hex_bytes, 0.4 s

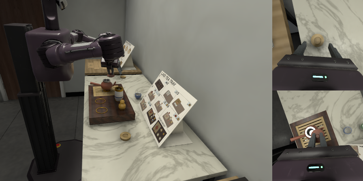R -155 384 1089, 1 88 48, 100 -1 0, 14. L -118 533 1555, 42 91 1, 0 0 -100, 78. Base. Camera 596, 3 43 90, 100 -7 0

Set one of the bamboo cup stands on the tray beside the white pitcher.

7F678D8248097EB7EBFEB8007FA8078008008004B5800800800
